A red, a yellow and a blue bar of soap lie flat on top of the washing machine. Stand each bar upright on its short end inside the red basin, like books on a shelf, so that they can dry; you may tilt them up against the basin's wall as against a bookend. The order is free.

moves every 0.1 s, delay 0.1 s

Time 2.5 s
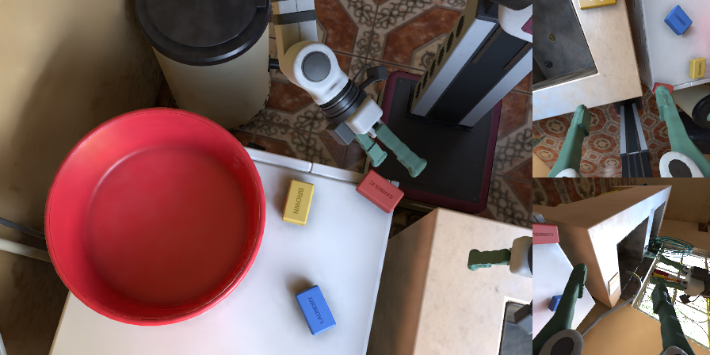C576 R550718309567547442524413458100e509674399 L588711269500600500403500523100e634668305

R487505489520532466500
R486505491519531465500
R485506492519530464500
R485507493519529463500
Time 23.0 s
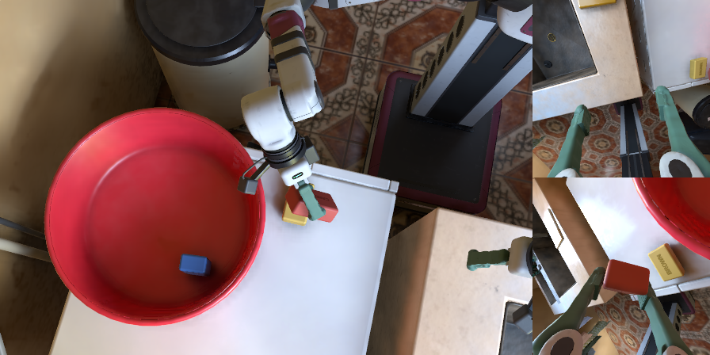C576 R515745300535581452467558574049e507713386 L588712269500600500403500523100e634670305

R455480490487483524500
R455488491488483525500
R454501492490484524500
R455513493492484524500
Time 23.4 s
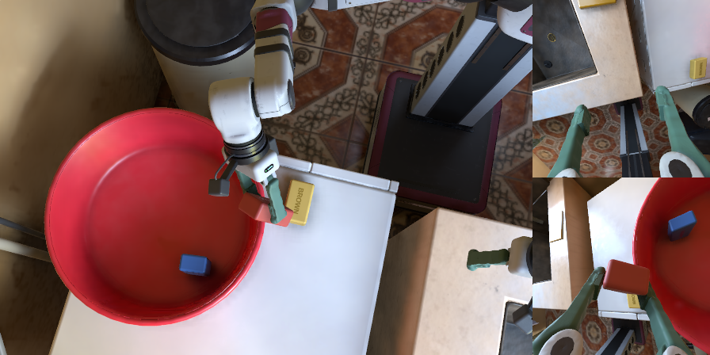C576 R495736295519580444429551549049e506709382 L588712269500600500403500523100e634670305

R457524493494486524500
R461532493496488523500
R465537492496489522500
R470539491497490521500
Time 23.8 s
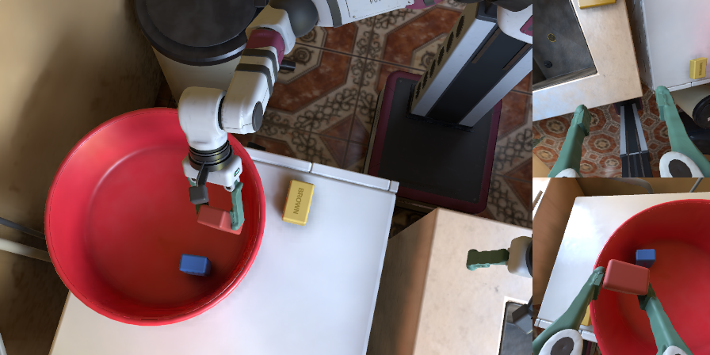C576 R475745292505579439407526526049e509715375 L587712269500600500403500523100e634670305

R478536492498493517500
R487532494499496512500
R495523496500498507500
R499513497
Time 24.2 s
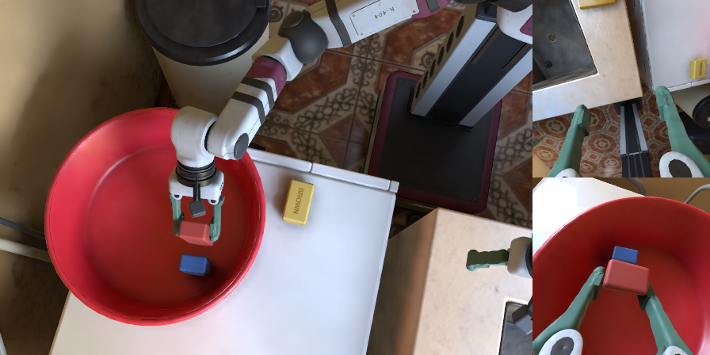C576 R465761288493577436401503514049e513723368 L587712269500600500403500523100e634670305

R501506499
hold
hold
R501500500
